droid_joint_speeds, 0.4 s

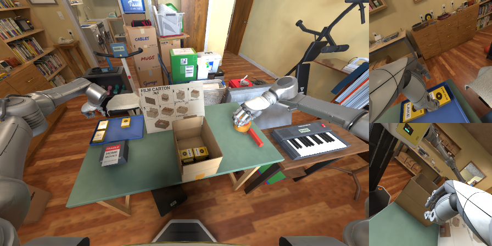R joints 53 71 -62 82 -38 77 79, 555 -274 1032, -3 30 -95, -30 91 30, 10, tips 16 37 134, 25 63 135, 6 64 135, -11 64 131. L joints 68 56 -77 44 -124 74 -63, 748 580 914, 25 5 -97, 19 -98 0, 42, tips 12 -11 134, 16 -91 136, 7 -47 80, -11 -43 72. Torso joints 769. Base. Head 0 46. Camera 137 0 1469, 69 0 -72, 0 -100 0

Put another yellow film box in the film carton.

[0.00, 0.00, 0.00, 0.00, 0.00, 0.00, 0.00, 0.90, 0.000, 0.000, 0.000, 0.000, 0.000, 0.000, 0.000, 0.000, 0.000, 0.000, 0.000, 0.000, -0.15, -0.20, 0.00, -0.29, -0.03, -0.20, 0.04, 0.60, 0.000, 0.000, 0.000, 0.000, 0.000, 0.000, 0.000, 0.000, 0.000, 0.000, 0.000, 0.000, 0.000, 0.000, 0.000, 0.000, 0.00, 0.00]
